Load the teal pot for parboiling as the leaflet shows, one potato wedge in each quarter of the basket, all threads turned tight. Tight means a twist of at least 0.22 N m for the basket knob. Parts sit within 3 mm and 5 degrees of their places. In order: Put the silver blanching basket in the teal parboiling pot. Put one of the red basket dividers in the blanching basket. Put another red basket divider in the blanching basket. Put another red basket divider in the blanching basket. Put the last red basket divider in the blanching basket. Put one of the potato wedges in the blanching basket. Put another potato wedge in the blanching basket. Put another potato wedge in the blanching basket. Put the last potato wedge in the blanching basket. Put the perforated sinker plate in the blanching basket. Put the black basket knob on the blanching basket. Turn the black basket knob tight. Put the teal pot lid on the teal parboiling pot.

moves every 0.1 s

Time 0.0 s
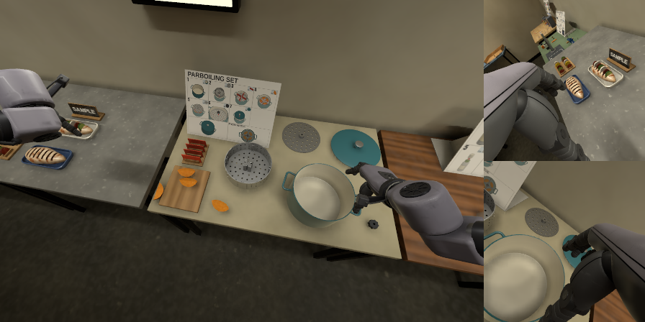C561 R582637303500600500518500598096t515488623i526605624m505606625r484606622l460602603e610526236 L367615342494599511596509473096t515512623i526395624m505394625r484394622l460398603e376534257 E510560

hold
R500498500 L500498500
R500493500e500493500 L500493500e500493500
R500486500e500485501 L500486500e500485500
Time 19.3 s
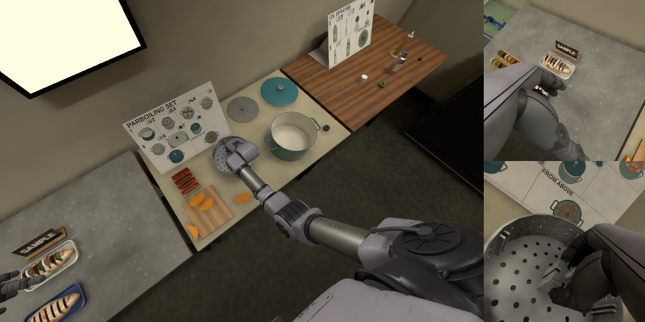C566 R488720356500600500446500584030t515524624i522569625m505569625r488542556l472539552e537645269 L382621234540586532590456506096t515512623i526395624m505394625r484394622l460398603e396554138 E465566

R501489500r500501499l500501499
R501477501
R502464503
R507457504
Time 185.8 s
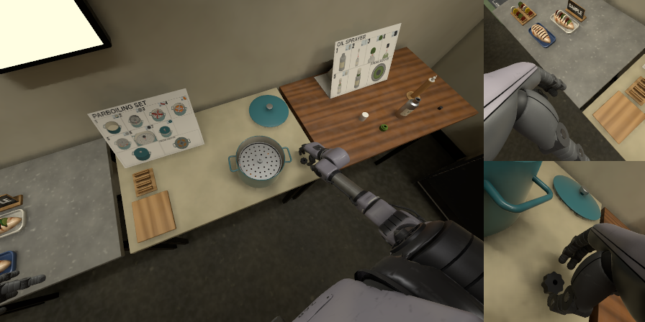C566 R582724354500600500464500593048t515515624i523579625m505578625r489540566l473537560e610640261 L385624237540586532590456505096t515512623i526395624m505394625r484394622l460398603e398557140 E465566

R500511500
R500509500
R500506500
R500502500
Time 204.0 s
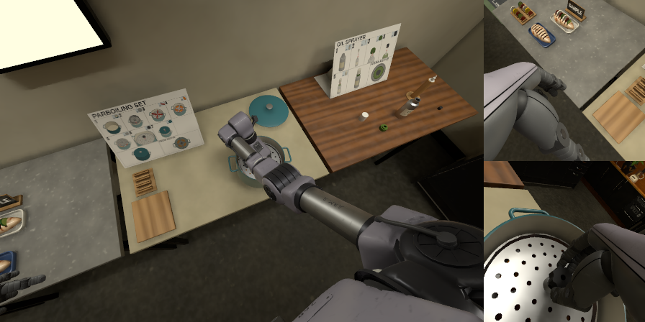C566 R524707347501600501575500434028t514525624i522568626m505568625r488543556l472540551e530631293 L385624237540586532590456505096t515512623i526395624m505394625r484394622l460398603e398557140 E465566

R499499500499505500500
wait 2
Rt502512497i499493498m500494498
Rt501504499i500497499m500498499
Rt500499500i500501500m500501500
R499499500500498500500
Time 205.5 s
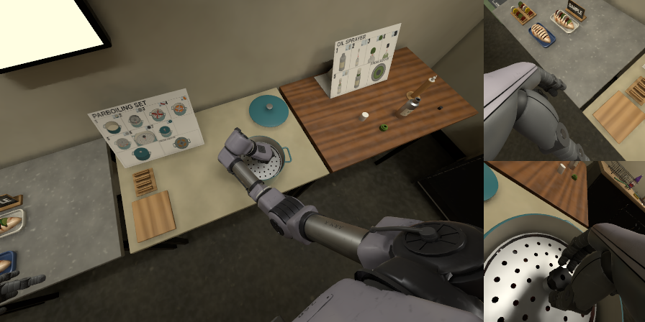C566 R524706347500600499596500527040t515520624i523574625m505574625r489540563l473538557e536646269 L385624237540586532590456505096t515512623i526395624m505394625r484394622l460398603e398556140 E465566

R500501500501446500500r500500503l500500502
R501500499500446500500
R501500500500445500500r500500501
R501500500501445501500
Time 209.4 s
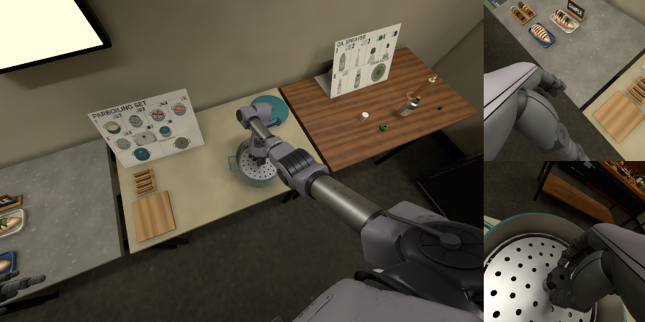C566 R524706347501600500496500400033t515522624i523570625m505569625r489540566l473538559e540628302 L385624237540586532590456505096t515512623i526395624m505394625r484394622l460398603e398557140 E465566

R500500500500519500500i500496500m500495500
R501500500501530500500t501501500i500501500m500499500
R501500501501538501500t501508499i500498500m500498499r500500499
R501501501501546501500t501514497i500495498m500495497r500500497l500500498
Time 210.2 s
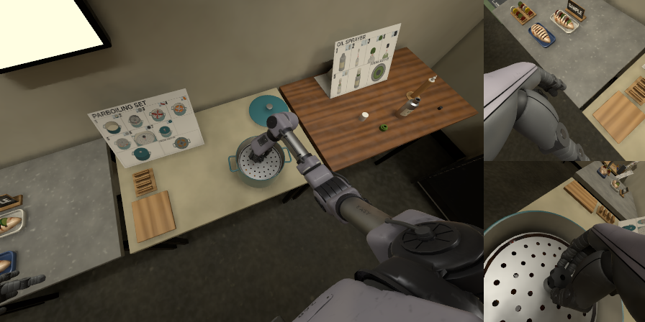C566 R524707347503600500406503467028t514524624i522568625m505567625r489540562l473538556e572645285 L385623237540586532590456505096t515512623i526395624m505394625r484394622l460398603e398557140 E465566

R500500499501556502500m500491497r500500497l500500498
R500500499501555501500t503516496r500501497l500500498
R500500499501555501500
R500500500502555501500r500501498l500501498
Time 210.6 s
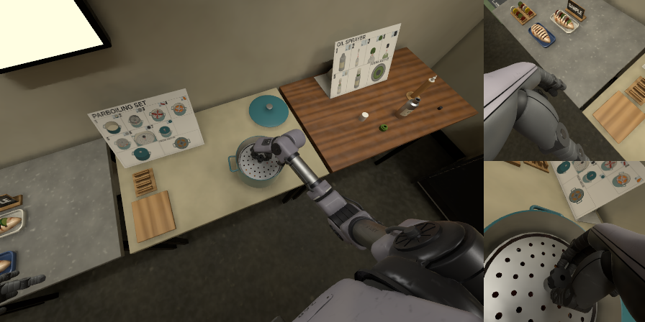C566 R524707347501600499412502547028t514524624i522568625m505567625r488541558l473538554e580651266 L385624237540586532590456505096t515512623i526395624m505394625r484394622l460398603e398557140 E465566

R500499499502555500500
R500499499502555500500
R499500500502555499500r500501499l500501499
R499499500501555499500
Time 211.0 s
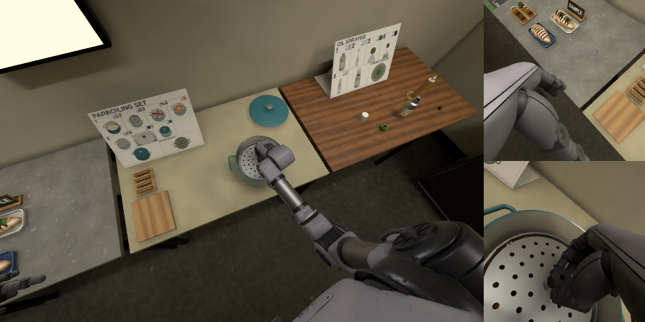C566 R524707347500600499473501596028t515524624i522568625m505567625r488542557l473539552e566655251 L385624237540586532590456505096t515512623i526395624m505394625r484394622l460398603e398556140 E465566

R498499500501556499500
R498499500501554499500
R498499501501555499500
R498499501501555499500
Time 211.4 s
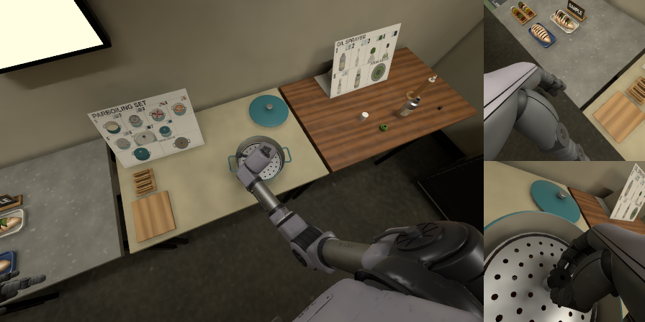C566 R524707347500600499552501585028t514524624i522568625m505567625r488542556l472539552e549653254 L385624237540586532590456505096t515512623i526395624m505394625r484394622l460398603e398556140 E465566

R498499501501555499500
R499499501501556499500
R499499501500556499500
R499499501500555499500
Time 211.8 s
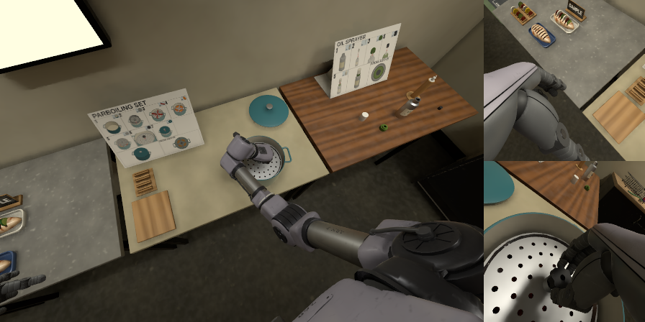C566 R524707347500600501598500521028t514524624i522568625m505567625r488542556l472539552e536646270 L385624237540586532590456505096t515512623i526395624m505394625r484394622l460398603e398557140 E465566

R499499501500555500500
R499499501499550500500
R499498501499543500500
R499498501499535500500
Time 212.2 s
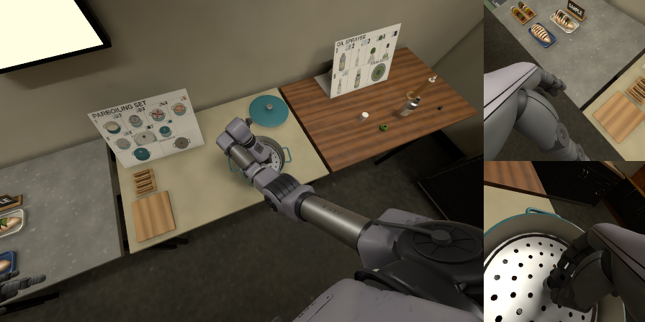C566 R524707347501600501587500450028t514524624i522568625m505567625r488542556l472539552e531635288 L385624237540586532590456505096t515512623i526395624m505394625r484394622l460398603e398557140 E465566

R500499501499526500500
R500499501500514500500
R500498500500505500500
R500499500
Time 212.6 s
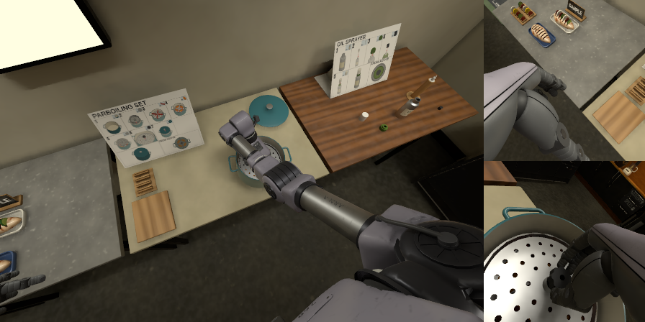C566 R524707347501600501572500431028t515524624i522568625m505567625r488542556l472539552e530631294 L385623237540586532590456505096t515512623i526395624m505394625r484394622l460398603e398557140 E465566

hold
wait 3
R500498501
hold
R500498502
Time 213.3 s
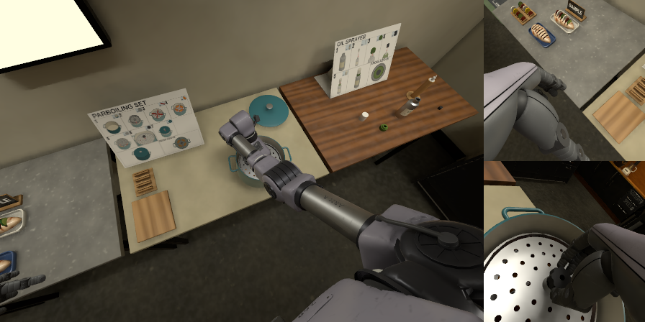C566 R524707347501600500572500431028t515524624i522568625m505567625r488542556l472539552e530630294 L385624237540586532590456505096t515512623i526395624m505394625r484394622l460398603e398556140 E465566

hold
hold
hold
Rt501508498i500496499m500496498
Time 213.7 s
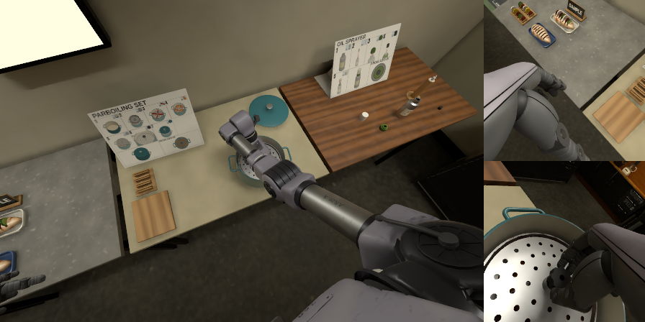C566 R524707347501600500572500431029t515524624i522568625m505567625r488542556l472539552e530630294 L385623237540586532590456505096t515512623i526395624m505394625r484394622l460398603e398556140 E465566

Rt499500500i500500501m500499500
Rt500499500i500501500m500501500
R499498500500498500500
R499499500500490500500t500499500i500501500m500501500
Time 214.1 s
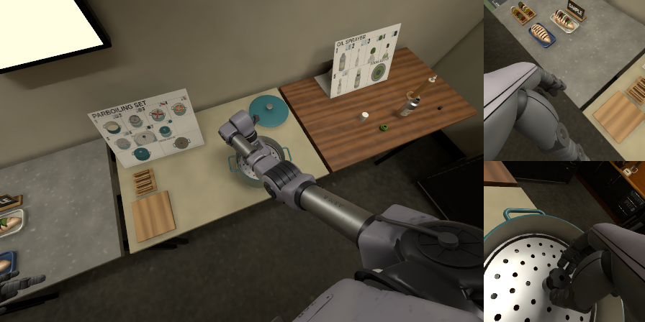C566 R524706347501600500574500433032t515522624i523570625m505569626r488542556l472539552e530630294 L385624237540586532590456505096t515512623i526395624m505394625r484394622l460398603e398556140 E465566

R500500500500481500500i500501500
R500501500500471500500t500497500i500503500m500503500
R500501500500463500500t500498500i500503499m500503499
R500501499500455500500i500501500m500503499
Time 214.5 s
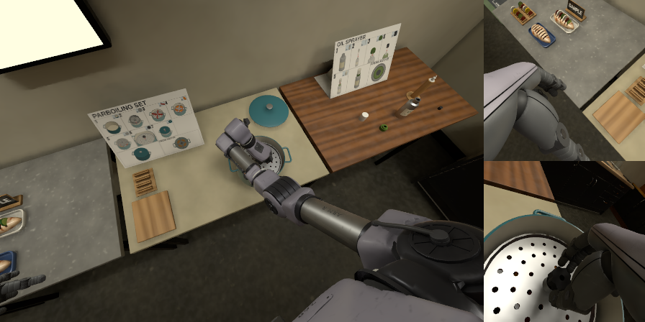C566 R524706348500600500597500474037t514520624i523573625m505572625r488542556l472539552e531637285 L385624237540586532590456505096t515512623i526395624m505394625r484394622l460398603e398556140 E465566

R500501499500448499500m500503500r500499504l500499503
R500501499500446499500i500500501r500498506l500499505
R500500500500446500500i500501500m500501500r500498506l500498505
R500500499501447500500r500499505l500499504
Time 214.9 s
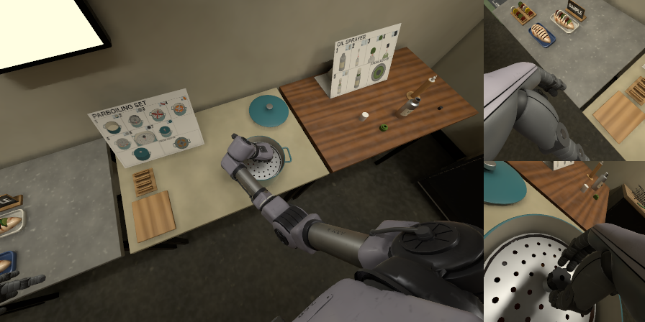C566 R524706348501600499586500551039t514520624i523574626m505574625r489540563l473538557e538648266 L385623237540586532590456505096t515512623i526395624m505394625r484394622l460398603e398556140 E465566

R501501499501446500500r500500504l500500503
R501501500500446500500l500500502
R501500501500445501500
R500500500500446501500
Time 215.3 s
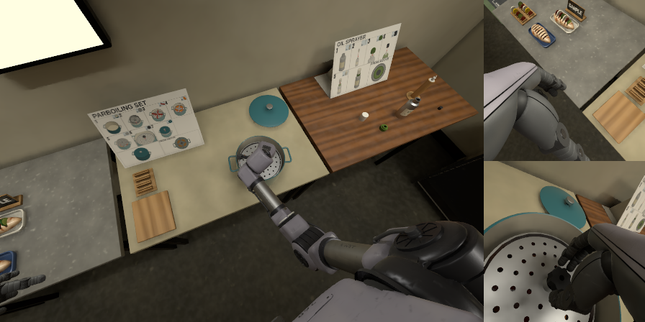C566 R524706347502600499523501597039t514520624i523574625m505574625r489540566l473538559e552654252 L385623237540586532590456505096t515512623i526395624m505394625r484394622l460398603e398556140 E465566

R500500500500445501500
R500500500500446501500
R500500501500446502500
R500500500499447502500
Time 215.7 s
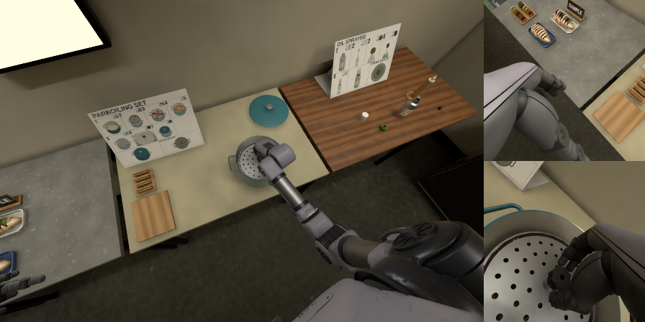C566 R524706347502600500446501584039t514520624i523574625m505574625r489540566l473538559e569654253 L385624237540586532590456505096t515512623i526395624m505394625r484394622l460398603e398557140 E465566

R500499500499447501500
R499499501499446501500
R499500501498445501500
R500499501498446501500
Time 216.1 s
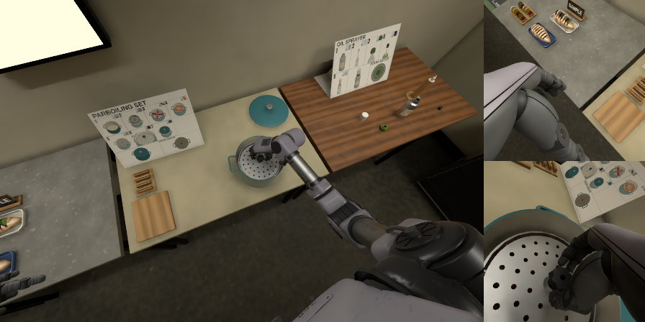C566 R524707347503600501402503519039t514520624i523574625m505574625r489540566l473538559e580650269 L385624237540586532590456505096t515512623i526395624m505394625r484394622l460398603e398557140 E465566

R500499500498445501500
R500499500497447501500
R499499501497445501500
R499498501498446500500
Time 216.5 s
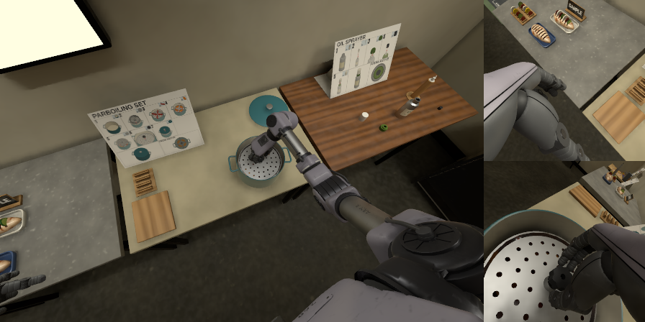C566 R524707348501600502418502442039t514520624i523574625m505574625r489540566l473538559e569643288 L385624237540586532590456505096t515512623i526395624m505394625r484394622l460398603e398556140 E465566

R498498500498446500500
R498499499498452499500
R499498499498458499500
R499498499499466499500
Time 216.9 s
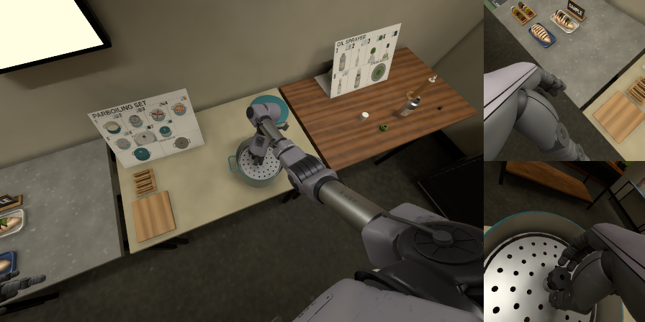C566 R524706348500600501473501404039t514520624i523574625m505574625r489540566l473538559e549633299 L385624237540586532590456505096t515512623i526395624m505394625r484394622l460398603e398556140 E465566

R499499499499475499500
R500500499499486499500
hold
hold
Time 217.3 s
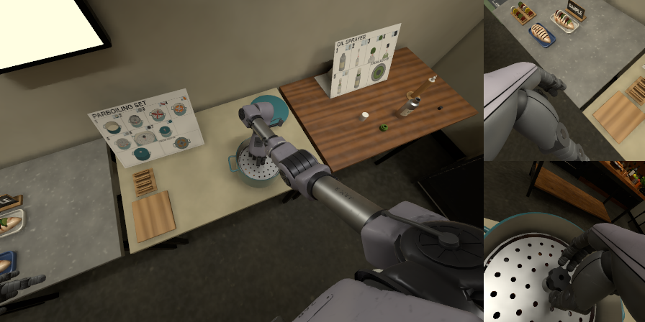C566 R524706348500600500490500401039t514520624i523574625m505574625r489540566l473538559e542629302 L385624237540586532590456505096t515512623i526395624m505394625r484394622l460398603e398556140 E465566

hold
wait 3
R500501499
hold
hold
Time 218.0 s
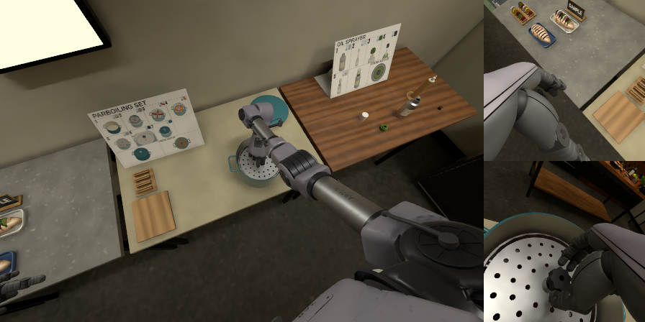C566 R524706347501600500490500401039t514520624i523574625m505574625r489540566l473538559e542629302 L385624237540586532590456505096t515512623i526395624m505394625r484394622l460398603e398557140 E465566

hold
Rt501501500i500498500m500499500
Rt501505500i500495500m500495500
hold
R500500500500502500500t500501500i500495500m500495500
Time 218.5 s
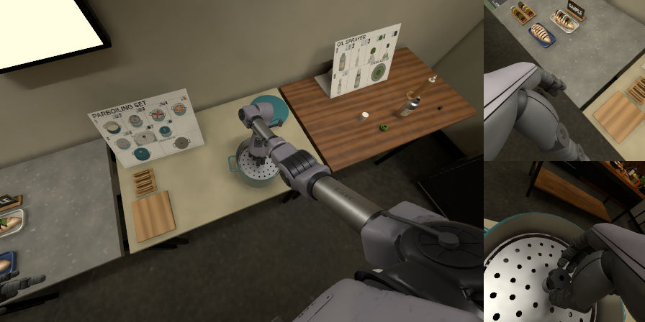C566 R524706347501600500490500401033t515522624i523570625m505570625r489540566l473538559e542629302 L385624237540586532590456505096t515512623i526395624m505394625r484394622l460398603e398557140 E465566

R500500500500509500500t500499500i499495500m500495500
R501500500500519500500i500499500m500495500
R501500500501529500500m500495500
R500500501501537500500t500504499i500496499m500499499
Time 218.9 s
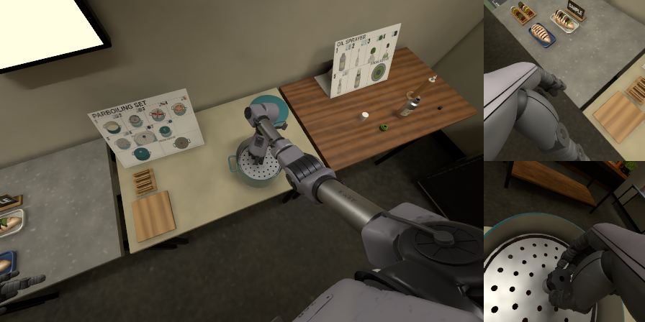C566 R524706347501600500465501407032t515521624i522569626m505567626r489540566l473538559e549634299 L385623237540586532590456505096t515512623i526395624m505394625r484394622l460398603e398557140 E465566

R501500501500545500500t501511498i499493499m500496498r500500498l500500498
R501500501500551501500t502518497i499490498m500493497r500500497
R501500500501553501500t502518496m500491496r500500497l500500497
R501500500501555501500i499489497m500490496r500500497
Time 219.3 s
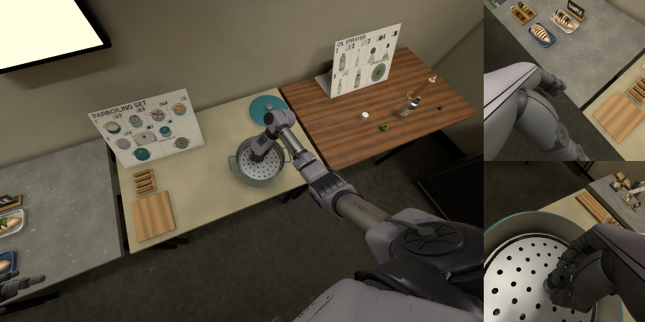C566 R524706347502600500412502453029t514523624i522567626m505567625r489540563l473538557e569643288 L385623237540586532590456505096t515512623i526395624m505394625r484394622l460398603e398557140 E465566

R500500500501554501500t503517496r500500497l500500498
R500500499501554501500m500490497r500500497l500500498
R500500499501553501500r500501497l500500498
R500500499502554501500
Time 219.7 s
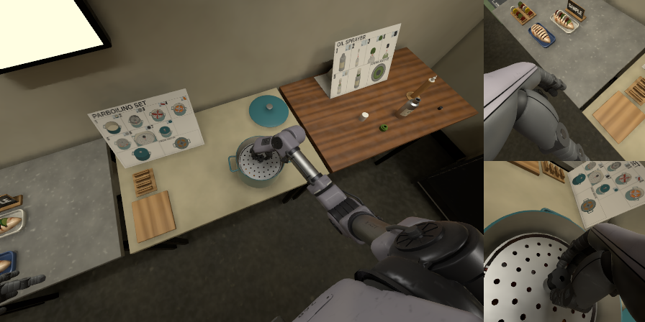C566 R524707347502600499405502531029t514523624i522567626m505566625r489541559l473538554e580650270 L385624237540586532590456505096t515512623i526395624m505394625r484394622l460398603e398557140 E465566

R500500500502553501500t503518496r500501497l500501498
R500500499502554500500
R500500499501554500500
R499500499501554500500r500501499l500501499
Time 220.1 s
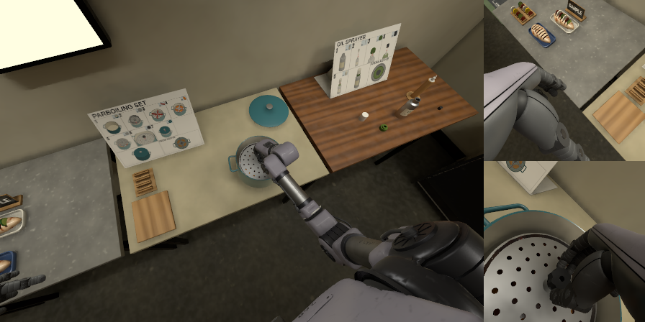C566 R524707347500600499455501589029t514523624i522567626m505566626r488542556l473538552e570654253 L385624237540586532590456505096t515512623i526395624m505394625r484394622l460398603e398556140 E465566

R499500500501553499500
R498500500501553499500
R498500500501554499500r500501500l500501499
R498500500501555499500
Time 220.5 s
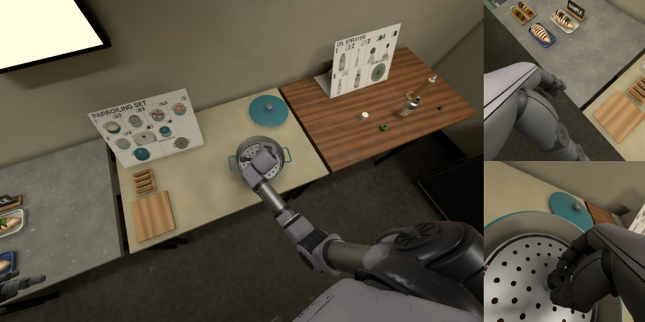C566 R524707347500600499532501595029t514523624i522567626m505566626r488543556l472540552e554654251 L385624237540586532590456505096t515512623i526395624m505394625r484394622l460398603e398556140 E465566

R498500500501555499500
R498499500501554499500
R498499500500554499500
R498500501500554499500
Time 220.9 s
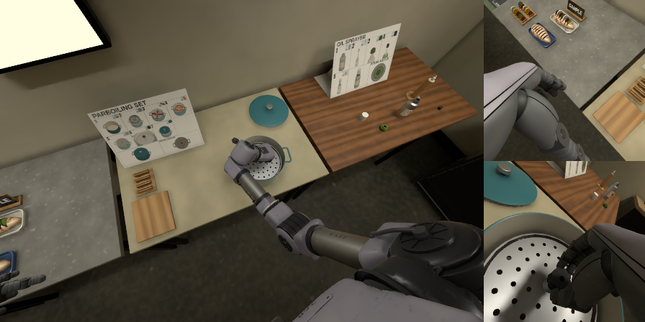C566 R524707347500600500590500544029t514523624i522567626m505566626r488543556l472540551e540649264 L385624237540586532590456505096t515512623i526395624m505394625r484394622l460398603e398557140 E465566

R498499501500555499500
R498499501500553499500t505518495
R499499501499548500500
R500499500499542500500
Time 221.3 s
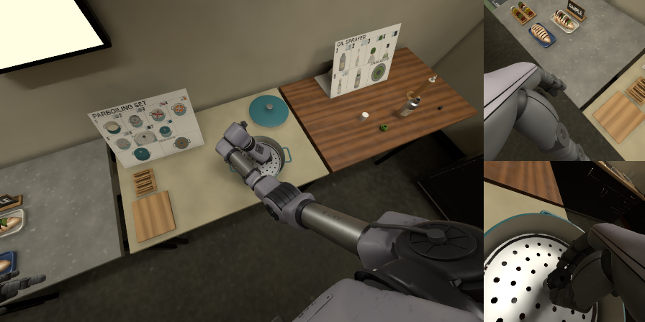C566 R524707347500600501595500469029t515523624i522567626m505566625r488543556l472540551e531638283 L385624237540586532590456505096t515512623i526395624m505394625r484394622l460398603e398557140 E465566

R500499501499534500500
R500499501500525500500
R501499501500514500500
Rt502518496
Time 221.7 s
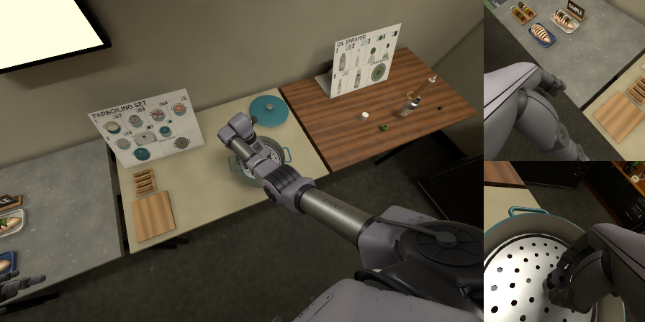C566 R524707347501600501577500436029t516522624i522567626m505566625r488543556l472540551e530632292 L385624237540586532590456505096t515512623i526395624m505394625r484394622l460398603e398557140 E465566

hold
R500499500
Rt501514497i499493498m500494497
Rt501505499i500498499m500498499
Rt501500500i500501500m500501500
Rt500499500
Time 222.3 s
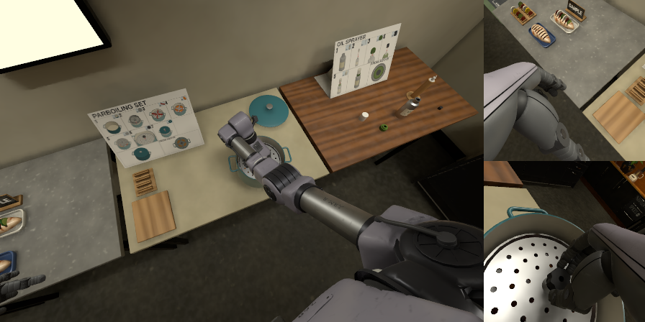C566 R524707347501600500576500435032t516521624i522568626m505567626r488543556l472540551e530632293 L385623237540586532590456505096t515512623i526395624m505394625r484394622l460398603e398556140 E465566

R500499501500498500500i500501500m500501500
R500499500500490500500t500499500i500501500m500501500
R500500500500481500500t500497500i500503500m500503500
R500501500500471500500t500496500i501506500m500506500r500499503l500499502
